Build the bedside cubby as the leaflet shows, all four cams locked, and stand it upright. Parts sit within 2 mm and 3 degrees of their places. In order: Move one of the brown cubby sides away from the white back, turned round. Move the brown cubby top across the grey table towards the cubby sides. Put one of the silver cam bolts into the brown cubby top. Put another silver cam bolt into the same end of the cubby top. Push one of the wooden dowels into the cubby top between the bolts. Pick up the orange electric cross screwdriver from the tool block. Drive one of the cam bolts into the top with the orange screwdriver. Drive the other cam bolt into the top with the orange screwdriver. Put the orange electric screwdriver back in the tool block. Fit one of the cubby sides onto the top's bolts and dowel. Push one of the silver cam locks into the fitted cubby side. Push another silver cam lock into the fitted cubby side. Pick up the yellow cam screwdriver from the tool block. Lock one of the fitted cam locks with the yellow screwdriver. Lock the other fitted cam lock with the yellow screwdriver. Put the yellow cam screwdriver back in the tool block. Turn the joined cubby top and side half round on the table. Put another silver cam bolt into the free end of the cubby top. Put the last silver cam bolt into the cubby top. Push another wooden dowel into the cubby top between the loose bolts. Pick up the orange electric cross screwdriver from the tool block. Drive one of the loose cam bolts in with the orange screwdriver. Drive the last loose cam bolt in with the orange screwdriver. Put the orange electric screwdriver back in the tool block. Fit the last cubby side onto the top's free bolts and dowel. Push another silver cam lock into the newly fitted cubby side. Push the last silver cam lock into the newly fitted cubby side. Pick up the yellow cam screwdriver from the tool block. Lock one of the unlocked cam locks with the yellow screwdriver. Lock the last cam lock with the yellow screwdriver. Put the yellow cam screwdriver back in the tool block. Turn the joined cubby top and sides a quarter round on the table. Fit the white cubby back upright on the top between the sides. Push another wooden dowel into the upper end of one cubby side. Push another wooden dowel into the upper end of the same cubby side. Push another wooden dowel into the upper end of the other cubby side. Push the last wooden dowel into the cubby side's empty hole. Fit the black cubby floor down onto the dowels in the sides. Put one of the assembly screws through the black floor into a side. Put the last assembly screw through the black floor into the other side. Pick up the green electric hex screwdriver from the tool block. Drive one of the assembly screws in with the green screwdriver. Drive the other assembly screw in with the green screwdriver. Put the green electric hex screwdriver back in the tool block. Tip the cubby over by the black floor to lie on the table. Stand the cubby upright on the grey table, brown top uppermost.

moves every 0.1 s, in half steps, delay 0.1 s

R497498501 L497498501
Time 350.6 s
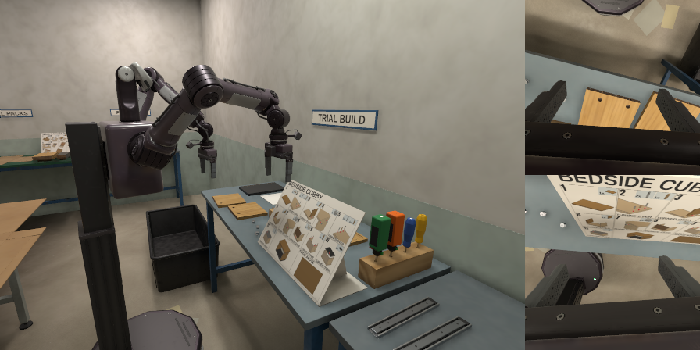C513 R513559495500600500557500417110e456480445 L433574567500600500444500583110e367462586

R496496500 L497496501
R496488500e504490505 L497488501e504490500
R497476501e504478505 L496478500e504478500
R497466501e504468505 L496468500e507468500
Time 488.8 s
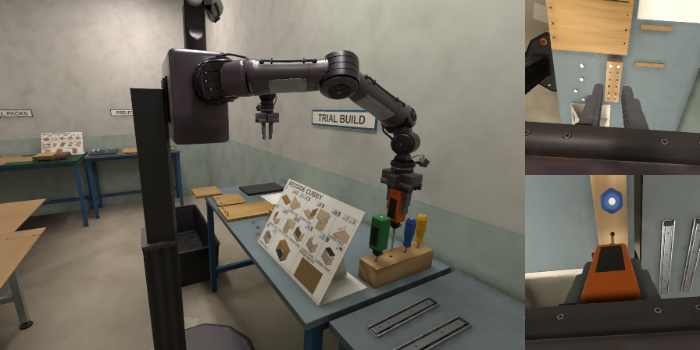C513 R606576453500600500542500409042e543475423 L505533593500600500592500539022e434454612

hold
hold
hold
R496494500
hold
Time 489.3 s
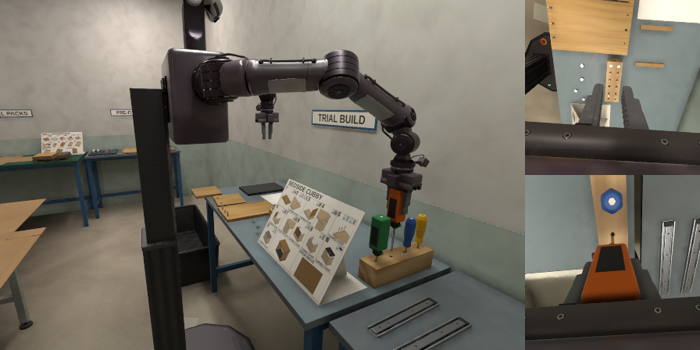C513 R606576453500600500542500409042e543475423 L505533593500600500592500539022e434454612

hold
hold
R496506499
R496518499
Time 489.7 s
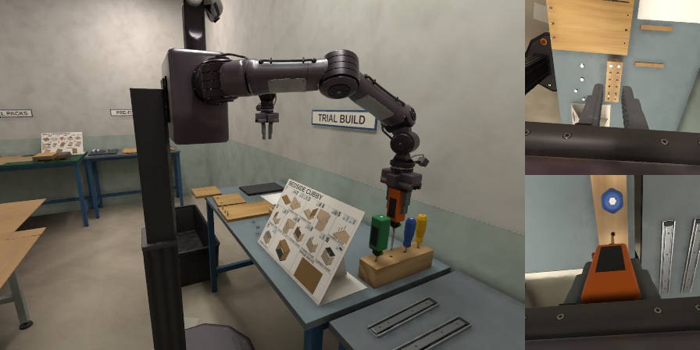C513 R606575453500600500542500409042e543475423 L505533593500600500592500539022e434454612

R496520499
R496518499
R496516499
R494514498
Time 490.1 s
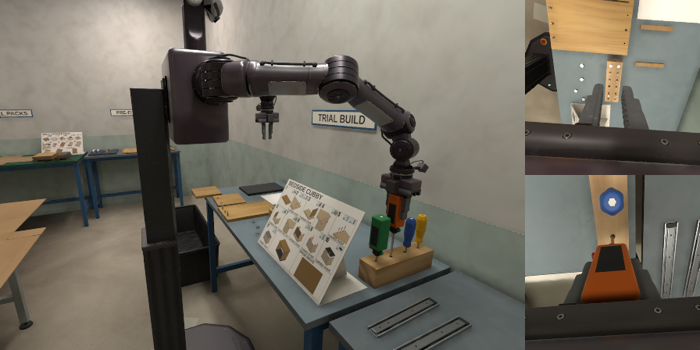C513 R606581453500600500542500409042e543478424 L505533593500600500592500539022e434454612

R496506500
hold
hold
hold
R496512499
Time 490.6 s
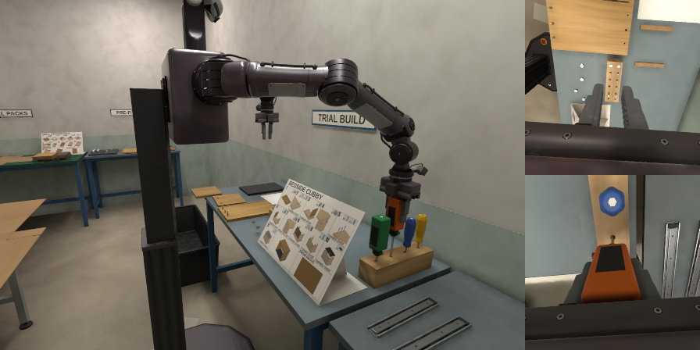C513 R606583453500600500542500409042e543479425 L505533593500600500592500539022e434454612

R496530499
R496536499
R496534499
R496534500
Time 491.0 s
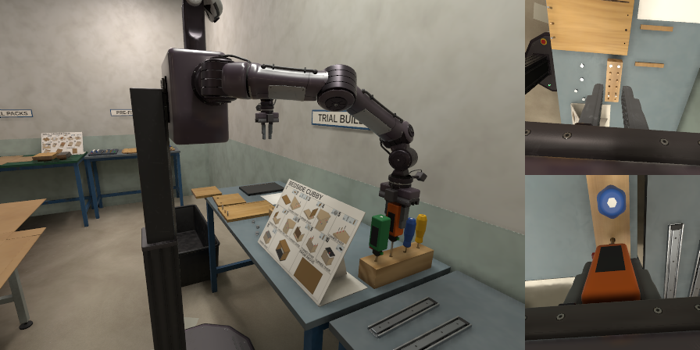C513 R606588452500600500542500409042e543483427 L505533593500600500592500539022e434454612

R494530500
R496516499
hold
hold
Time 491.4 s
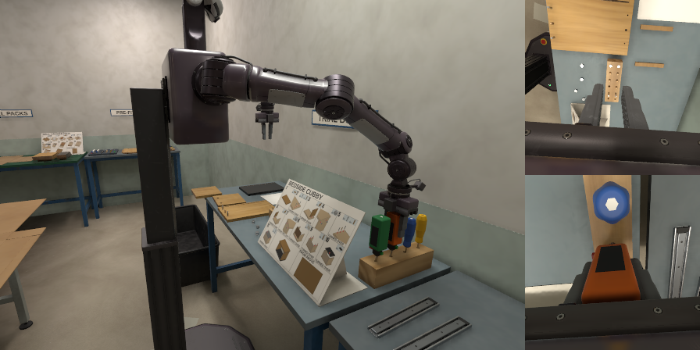C513 R606595453500600500542500409042e543488430 L505533593500600500592500539022e434454612

hold
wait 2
R494496498
hold
hold
